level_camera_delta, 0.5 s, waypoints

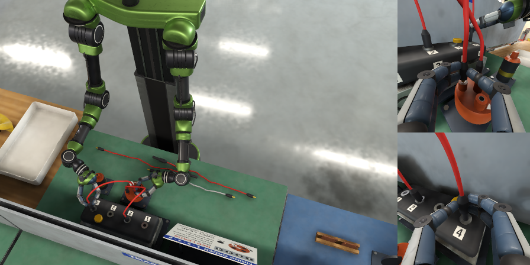R -518 1643 615, 17 39 -91, -98 1 -18, 15, tips 0 -17 145, 12 15 146, -12 14 146. L -310 1715 702, -85 12 -52, -52 2 85, 8, tips 0 13 144, 12 -13 146, -12 -12 146. Base. Camera 1852, 0 85 52, 100 0 0

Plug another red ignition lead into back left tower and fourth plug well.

R500530500500500500485t500519492i500481492m500485494 L500515501500500500492t500475486i500521490m500521490 B500500500
